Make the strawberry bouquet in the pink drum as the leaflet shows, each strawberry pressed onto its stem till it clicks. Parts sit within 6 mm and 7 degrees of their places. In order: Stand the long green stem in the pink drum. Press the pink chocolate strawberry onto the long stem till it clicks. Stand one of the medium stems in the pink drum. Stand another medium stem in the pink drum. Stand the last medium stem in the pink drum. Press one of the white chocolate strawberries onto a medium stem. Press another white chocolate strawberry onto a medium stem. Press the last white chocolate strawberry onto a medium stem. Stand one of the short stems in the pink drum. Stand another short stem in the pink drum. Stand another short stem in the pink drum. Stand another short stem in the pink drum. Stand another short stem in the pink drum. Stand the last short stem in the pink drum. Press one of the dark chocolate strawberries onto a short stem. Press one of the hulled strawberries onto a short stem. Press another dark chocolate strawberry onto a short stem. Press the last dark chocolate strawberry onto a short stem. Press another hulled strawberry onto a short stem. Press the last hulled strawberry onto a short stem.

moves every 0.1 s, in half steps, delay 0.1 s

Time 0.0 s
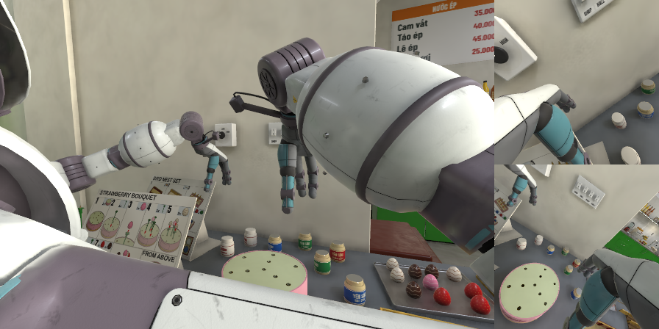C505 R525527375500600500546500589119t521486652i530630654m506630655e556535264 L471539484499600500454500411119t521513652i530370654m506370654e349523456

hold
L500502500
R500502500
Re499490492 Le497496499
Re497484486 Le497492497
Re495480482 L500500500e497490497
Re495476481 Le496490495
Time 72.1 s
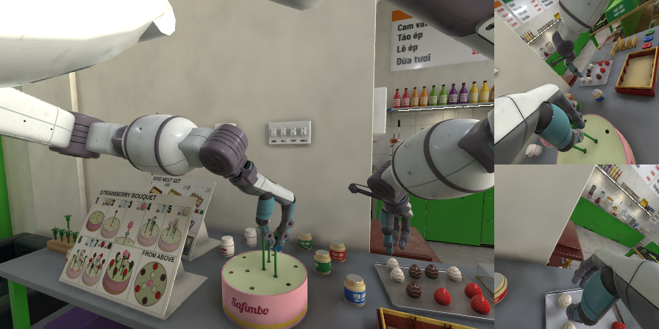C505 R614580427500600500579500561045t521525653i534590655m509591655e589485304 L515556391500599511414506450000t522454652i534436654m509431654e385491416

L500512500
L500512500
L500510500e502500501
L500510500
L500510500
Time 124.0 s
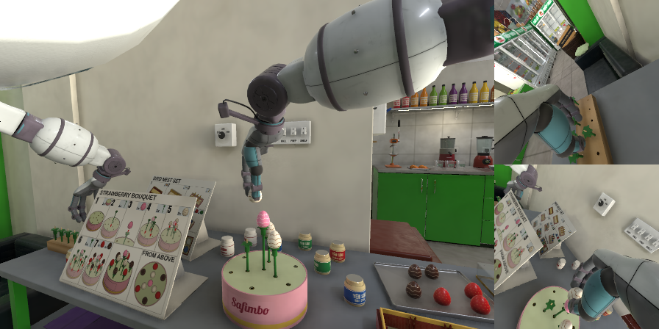C505 R504530397500600500488500599021t522536653i533577654m509578655e593459297 L338570487498598483599500487031t521468653i534416655m509416655e318466401

R489586499e495546518
R499566498e499538504
R499546498e500526500
R498524501
hold
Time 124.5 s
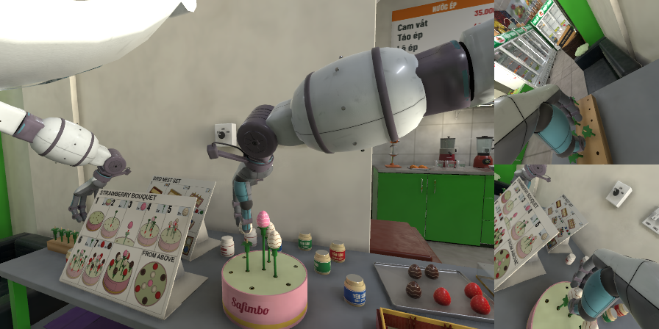C505 R499549397500600500487500599021t522536653i533577654m509578655e591469302 L338570487498599483599500487031t521468653i534416655m509416655e318465401

hold
hold
hold
R502502501
R506506505t499515496
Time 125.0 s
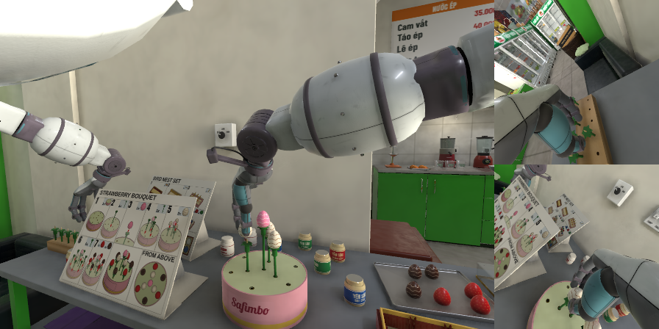C505 R499551397500600500487500599021t522536653i533577654m509578655e591470302 L338570487498599483599500487031t521468653i534416655m509416655e318465401

R506508505
R503510503
R501510502
R500510500
R500510500
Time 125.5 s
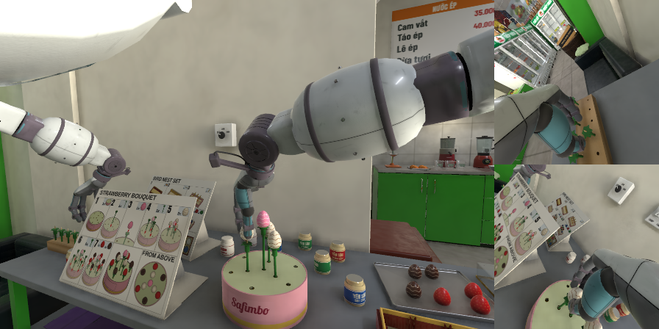C505 R500553398500600500487500599021t521536653i533577654m509578655e591471302 L338570487498599483599500487031t521468653i534416655m509416655e318465401

R500510500
R500508500
hold
hold
hold
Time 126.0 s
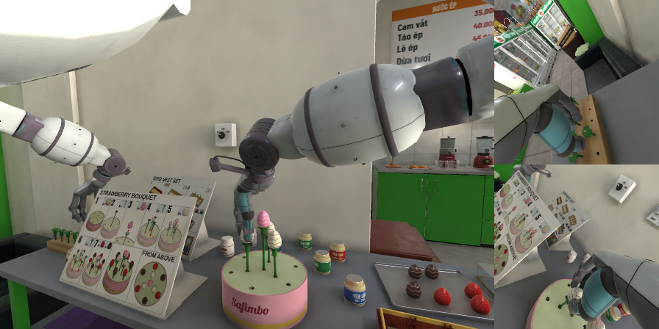C505 R500555398500600500487500599021t521536653i533577654m509578655e591473302 L338570487498599483599500487031t521468653i534416655m509416655e318465401

R500502500
R500504500
R500508500
R500510500
R500510500
R499514498
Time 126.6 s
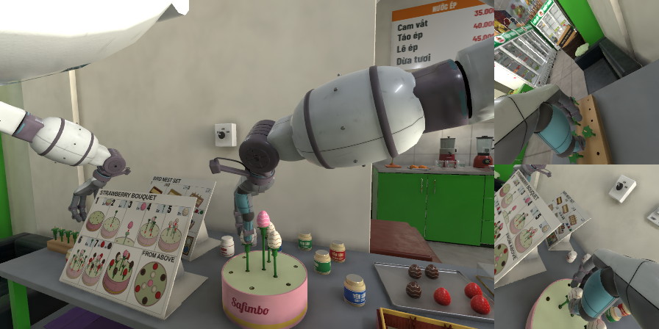C505 R500556398500600500487500599021t521536653i533577654m509578655e591473302 L338570487498599483599500487031t521468653i534416655m509416655e318465401

R499516498
R500520500
R502522499
R502500501500500500500 L501502502
R502500499t502515496
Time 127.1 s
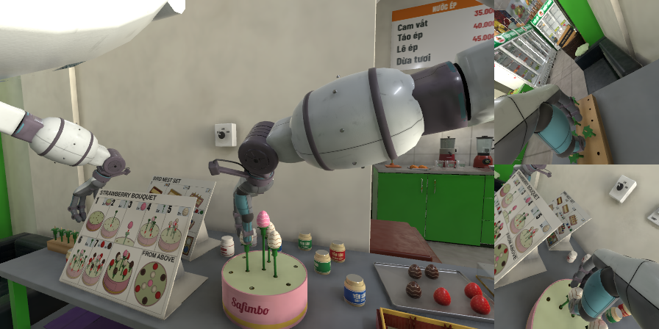C505 R500556398500600500487500599021t521536653i533577654m509578654e591474302 L338570487498598483599500487031t521468653i534416655m509416655e318466401

hold
hold
hold
hold
Rt501512497i499495498m499494497 L490490501502510499500
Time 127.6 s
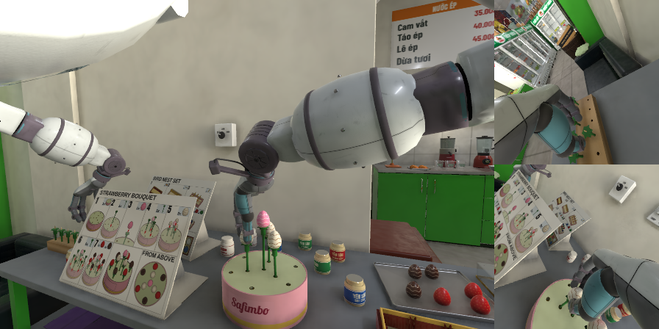C505 R500556398500600501487499599021t522536653i533577654m509578655e591474302 L338570487498599483599500487031t521468653i534416655m509416655e318466401

R502504499t500504499i500498499m500498499 L479482500503522497500
R501504498t500499500i500501500m500501500 L468482499503530497500
L462490498505536496500
Rt500499500i500501500m500501500 L460494499505538496500e436510450
R500502500498500501500i500501500m500501500 L461496501505538496500
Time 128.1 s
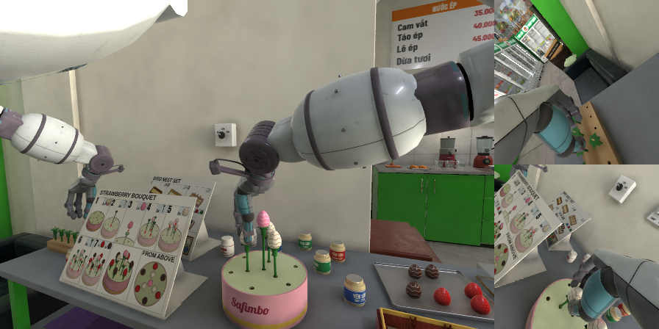C505 R500556398500600501486499599025t522534653i533578654m509580655e591474302 L331567487496599486593498464031t521468653i534416655m509416655e308464394

R500494500t500498500i500503500m500503500 L461498501505538494500
R500480500t500493500i500509500m500509500 L460500499507538494500
R500466500t500489500i500513500m500512500 L460498499507538494500
R502458499t500493500i500509500m500508500 L460498499507538496500
R506444500t500498500i500504500m500503500e505464490 L460500499507538496500
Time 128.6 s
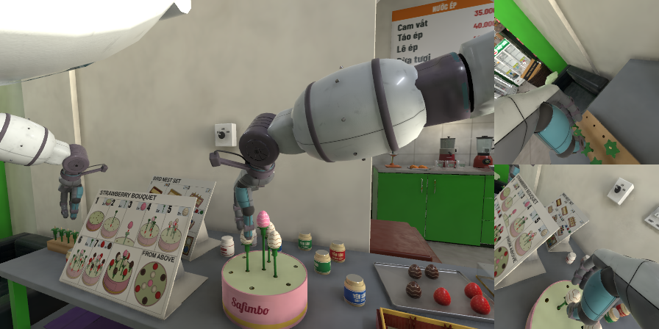C505 R500550397500600500486500599046t521524653i534591654m509591655e591471301 L320566487496600492573497431031t521468653i534416655m509416655e291466378

R517432501m500499500e509456481 L458502500507538494500
R546432499500498500500i500499500e514458456 L458502500507538494500
R577448499500496500500e520468434 L460504499507538494500
R599476498e520484425 L462504498507538494500
R608506498500498500500e517498429 L462506498505536496500
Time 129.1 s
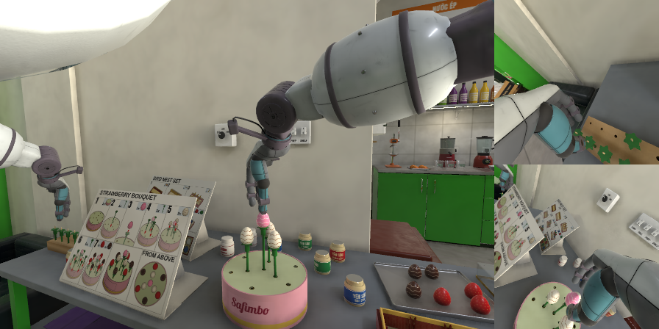C505 R511536397500600501485499599044t521525653i534590654m509590655e594463293 L310567488498600497548498412031t521468653i534416655m509416655e283467368

R606528501499496498500 L465512500505532496500
R605536503 L470518503505528494500
R602544502498498501500 L480516502503516497500
R600546500500498500500
R599546498500496500500e504508463
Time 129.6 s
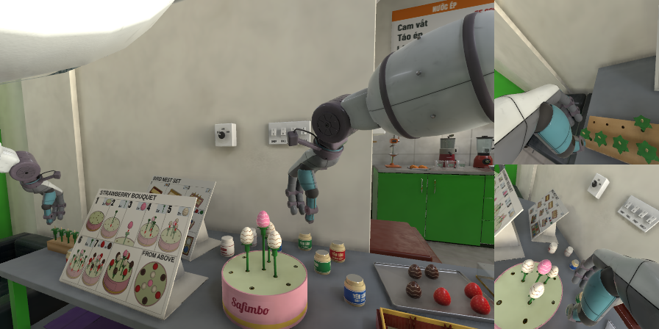C505 R538544397500600500482500598044t521525653i533590654m509590655e598465276 L303570488500600500526500403031t521468653i534416655m509416655e279469361

R601546498e504506470
R602544500502498499500e502508477
R600546500501496498500
R600542500
R599548498499498498500
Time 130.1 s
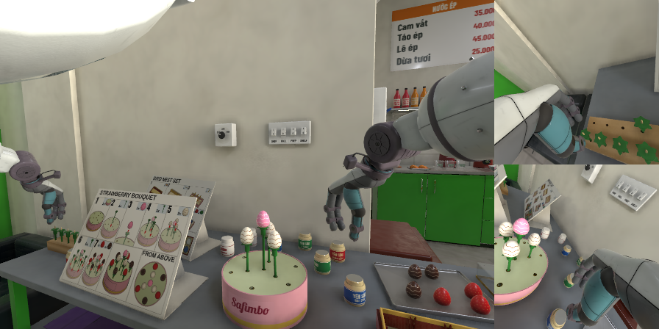C505 R565555397500600501478499598044t521525653i533590654m509590655e599467268 L303570488500600500526500404031t521468653i534416655m509416655e278469361

R599548498500498500500
R600546500500498500500e499516502
R599548498499498498500e498516509
R596548499499496498500e498522513
R589552497e498530515
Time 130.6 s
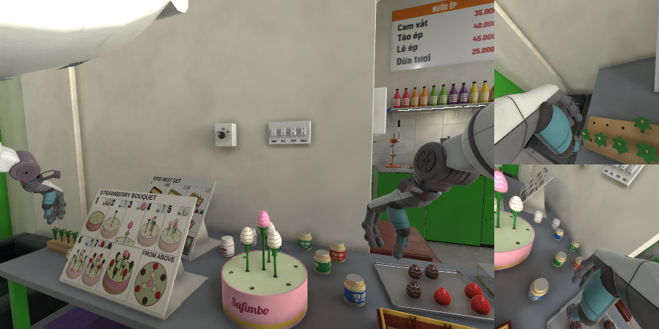C505 R591568396500600500476500597044t521525653i533590654m509590655e599472268 L303570488500600500526500404031t521468653i534416655m509416655e279468361

R581548499e496530516 L500500500
R563542501501498498500e496526516
R542534500e496520514
R520524498e498512509
hold
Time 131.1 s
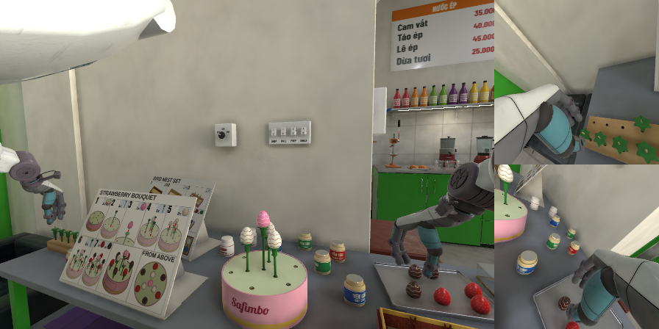C505 R608579396500600500473500596044t521525653i533590654m509590655e598479272 L303570487500600500526500404031t521468653i534416655m509416655e279469361

R498500501500500500500
hold
hold
L500516500
L500532500
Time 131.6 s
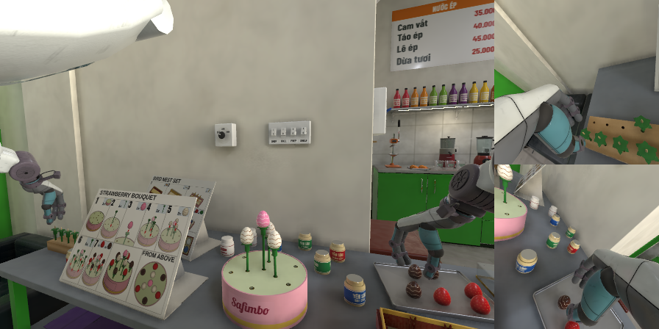C505 R608579396500600500473500596044t521525653i533590654m509590655e598480272 L303570488500600500526500404031t521468653i534416655m509416655e278469361

R500500500 L498544501
L500546500t500497500i500502500m500502500
L500542500t500494500i500505500m500506500
L500532500i500505500
L500518500t500495500i500506500m500506500
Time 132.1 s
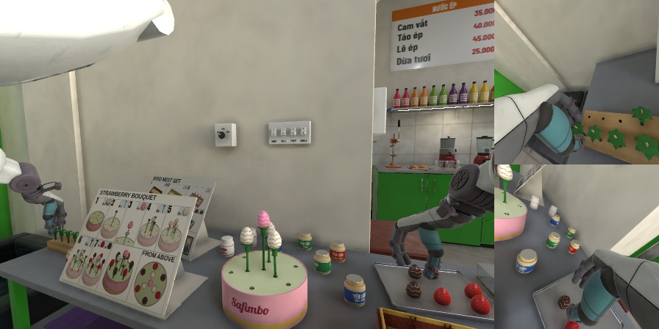C505 R608579396500600500473500596044t521525653i533590654m509590655e598480272 L303581488500600500526500404024t521464654i534419655m509419655e281470365

L500510500t500495500i500506500m500506500
Lt500495500i500506500m500506500
Lt500495500i500506500m500506500
Lt500495500i500506500m500506500
Lt500495500i500506500m500506500
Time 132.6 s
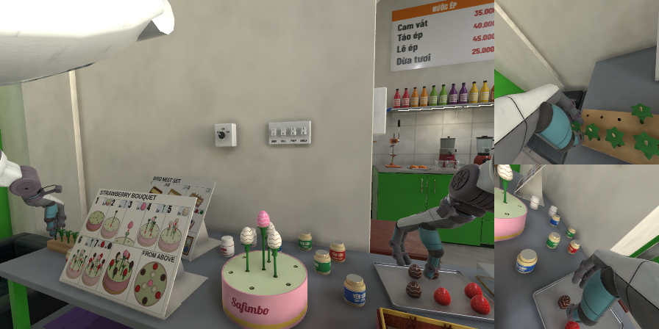C505 R608579396500600500473500596044t521525653i533590654m509590655e598480272 L303583488500600500526500404009t521457654i534428655m509428655e282471366

Lt500498499i500502499m500501499
Lt501492497i499503498m500503497
Lt502485495i498506497m500506496
Lt502481494i498508497m499509496
Lt502484494
